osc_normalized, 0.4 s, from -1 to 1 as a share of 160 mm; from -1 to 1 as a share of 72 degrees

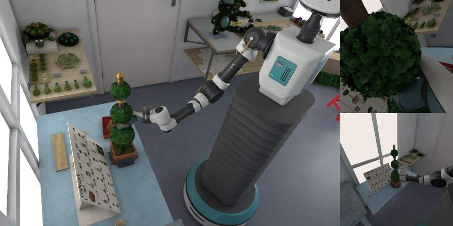R 605 -439 263, 84 -10 -53, -12 -99 -1, 0, tips 16 42 122, 18 52 121, 6 49 65, -10 43 56, -22 41 51. Base. Camera 1036 241 1197, -53 -46 -71, -73 68 11

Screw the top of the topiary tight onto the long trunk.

[0.003, -0.005, 0.000, 0.000, 0.001, -0.038, 0.99, 0.000, 0.000, 0.000, 0.000, 0.000, 0.000, 0.000, 0.000, 0.000, 0.000, 0.000, 0.000, 0.000, 0.000, 0.000, 0.000, 0.000, 0.000]
